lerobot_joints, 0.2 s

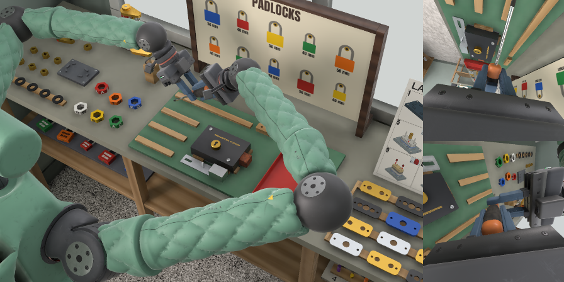R joints -44 124 49 119 150 -44 31, 653 -152 186, 0 74 -67, -1 67 74, 29. L joints 96 31 -82 113 -77 58 -7, 653 -132 170, 0 -64 -77, 100 1 0, 26. Torso joints 458. Camera -283 -877 1361, 52 39 -76, 54 -84 -6
{"right_j1.pos": -44.4, "right_j2.pos": 124.4, "right_j3.pos": 49.0, "right_j4.pos": 119.4, "right_j5.pos": 150.3, "right_j6.pos": -44.1, "right_j7.pos": 31.2, "right_grip.pos": 27, "left_j1.pos": 95.7, "left_j2.pos": 30.9, "left_j3.pos": -81.8, "left_j4.pos": 113.5, "left_j5.pos": -76.8, "left_j6.pos": 58.5, "left_j7.pos": -7.2, "left_grip.pos": 23, "t1.pos": 457.6}

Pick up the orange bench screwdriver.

{"right_j1.pos": -44.4, "right_j2.pos": 124.4, "right_j3.pos": 49.0, "right_j4.pos": 119.4, "right_j5.pos": 150.3, "right_j6.pos": -44.1, "right_j7.pos": 31.2, "right_grip.pos": 1, "left_j1.pos": 95.7, "left_j2.pos": 30.9, "left_j3.pos": -81.8, "left_j4.pos": 113.4, "left_j5.pos": -76.7, "left_j6.pos": 58.6, "left_j7.pos": -7.3, "left_grip.pos": 51, "t1.pos": 457.7}
